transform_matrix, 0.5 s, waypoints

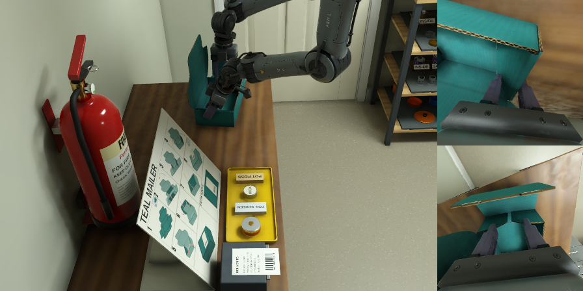R 405 -173 76, 1 14 -99, -100 1 -1, 55. L 430 26 56, 48 -10 -87, 1 99 -11, 37. Base. Camera 99 1301 1025, 18 -74 -65, -98 -18 -7
right matrix: -0.009 -1.000 0.007 0.405 -0.991 0.010 0.137 -0.173 -0.137 -0.006 -0.991 0.076; gripper: 0.055
left matrix: -0.879 0.014 0.477 0.430 -0.040 0.994 -0.102 0.026 -0.476 -0.109 -0.873 0.056; gripper: 0.037
base: 0.000 0.000 0.000

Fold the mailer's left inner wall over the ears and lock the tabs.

right matrix: -0.013 -1.000 -0.005 0.403 -0.990 0.012 0.137 -0.172 -0.137 0.007 -0.991 0.066; gripper: 0.056
left matrix: -0.790 0.014 0.614 0.430 0.015 1.000 -0.004 0.034 -0.613 0.006 -0.790 0.031; gripper: 0.027
